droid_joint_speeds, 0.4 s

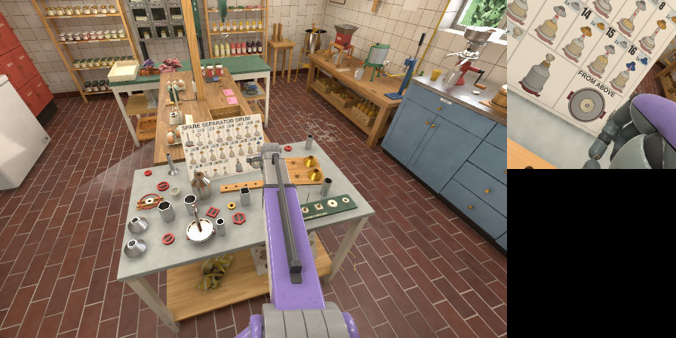R joints 33 86 120 3 -49 -4, 655 -371 104, 0 0 -100, 87 -50 0, 0, tips 17 39 103, 20 54 102, 6 35 83, -8 31 75, -17 31 67. Torso joints 686. Base. Camera 25 122 833, 61 -43 -67, -57 -82 0

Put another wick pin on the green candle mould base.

[0.04, 0.00, 0.008, 0.03, 0.00, -0.05, 1.00, 0.000, 0.000, 0.000, 0.001, -0.002, 0.000, 0.000, -0.004, -0.013, 0.001, -0.003, -0.012, 0.002, -0.002, -0.012, 0.000, 0.000, 0.000, 0.000]
